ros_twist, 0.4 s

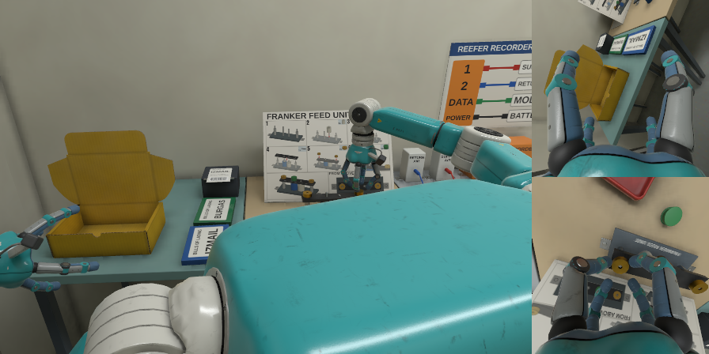R 576 -299 97, 0 -1 -100, 69 72 0, 36, tips 0 -25 123, 25 0 123, 0 25 123, -25 0 123. L 373 426 182, 69 -62 -37, -71 -68 -19, 126, tips 0 73 123, 73 0 123, 0 -73 123, -73 0 123. Base. Camera -232 238 532, 88 -27 -40, -31 -95 -3

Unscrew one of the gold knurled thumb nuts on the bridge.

right_twist: {linear: {x: 0.000, y: -0.002, z: -0.038}, angular: {x: 0.00, y: 0.00, z: 0.02}}
right_gripper: {position: 0.023}
right_thumb: {thumb_x: 0.000, thumb_y: 0.025, thumb_z: 0.000}
right_index: {index_x: -0.024, index_y: 0.000, index_z: 0.000}
right_middle: {middle_x: 0.000, middle_y: -0.013, middle_z: 0.000}
right_ring: {ring_x: 0.024, ring_y: 0.000, ring_z: -0.001}
left_twist: {linear: {x: 0.000, y: 0.000, z: 0.000}, angular: {x: 0.00, y: 0.00, z: 0.00}}
left_gripper: {position: 0.126}
left_thumb: {thumb_x: 0.000, thumb_y: 0.000, thumb_z: 0.000}
left_index: {index_x: 0.000, index_y: 0.000, index_z: 0.000}
left_middle: {middle_x: 0.000, middle_y: 0.000, middle_z: 0.000}
left_ring: {ring_x: 0.000, ring_y: 0.000, ring_z: 0.000}
cmd_vel: {linear: {x: 0.000, y: 0.000}, angular: {z: 0.000}}
